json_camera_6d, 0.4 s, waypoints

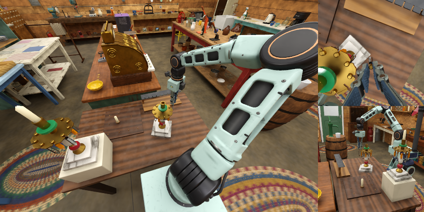R 97 -32 714, 0 66 75, 61 -59 53, 12. Base. Camera 1523, 0 -67 -74
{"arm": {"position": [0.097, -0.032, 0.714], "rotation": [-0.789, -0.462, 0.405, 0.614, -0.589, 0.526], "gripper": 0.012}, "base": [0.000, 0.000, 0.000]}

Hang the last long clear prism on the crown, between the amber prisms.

{"arm": {"position": [0.107, 0.011, 0.654], "rotation": [-0.863, -0.372, 0.342, 0.506, -0.637, 0.581], "gripper": 0.007}, "base": [0.000, 0.000, 0.000]}
